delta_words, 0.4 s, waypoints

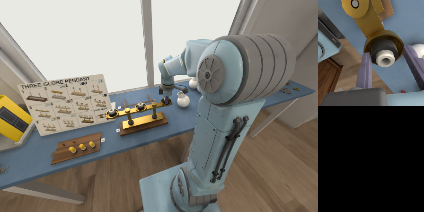R 42 395 454, 0 100 0, -3 0 100, 48. Base. Camera 1429, 0 69 72, 100 0 0

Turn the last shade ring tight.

R away 2 tipaway 0 close 30 B500500500
